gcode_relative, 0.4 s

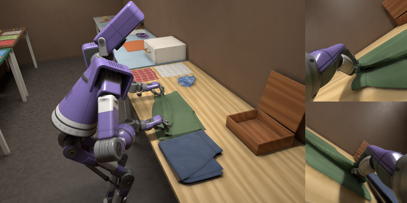R 346 -182 36, 68 0 -73, 73 -1 68, 0, tips 17 36 125, 22 50 125, 8 49 126, -12 47 122. L 467 212 34, 61 -1 -79, -79 1 -61, 1, tips 14 -37 125, 22 -52 126, 4 -54 126, -12 -47 122. Base. Camera -20 -1213 820, 24 84 -49, 95 -31 -5

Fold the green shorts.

T1 G91 G1 X-4.1 Y-0.4 Z0.6
T1 M100 (thumb) -1.7 -11.6 6.8
T1 M100 (index) 1.9 9.8 4.7
T1 M100 (middle) -0.2 7.3 2.7
T1 M100 (ring) -1.0 6.1 1.0
T2 G91 G1 X-3.4 Y0.0 Z0.8 A0.0 B0.0 C0.0 S0.0
T2 M100 (thumb) -1.6 11.0 7.2
T2 M100 (index) 0.3 -10.0 5.0
T2 M100 (middle) -0.9 -7.5 3.3
T2 M100 (ring) -1.1 -5.8 0.2
